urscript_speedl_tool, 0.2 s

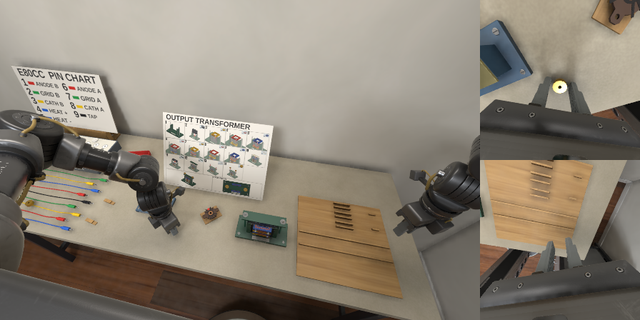R 443 548 239, 0 100 0, 98 0 22, 22. L -246 723 323, 0 100 0, 68 0 -74, 35. Base. Camera 739, 0 74 67, 100 0 0

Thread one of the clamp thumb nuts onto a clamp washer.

speedl(in_tool([0.000, 0.000, 0.000, 0.00, 0.00, 0.00]), a=5) # right
rq_move(204) # right
speedl(in_tool([0.000, 0.000, 0.000, 0.00, 0.00, 0.00]), a=5) # left
rq_move(233) # left
set_base([0.000, 0.000, 0.00])
